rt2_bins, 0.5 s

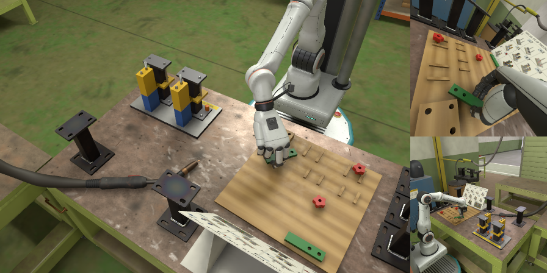R 571 90 30, 0 0 -100, 67 74 0, 25, tips 21 41 176, 34 87 178, 9 88 178, -14 61 79, -31 59 72. Base. Camera 1283 312 981, -53 -39 -76, -54 84 -5

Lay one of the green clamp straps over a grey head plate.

0 127 121 128 128 128 101 237 128 128 128 128 128 128 128 128 128 128 128 128 128 128 128 128 128 128
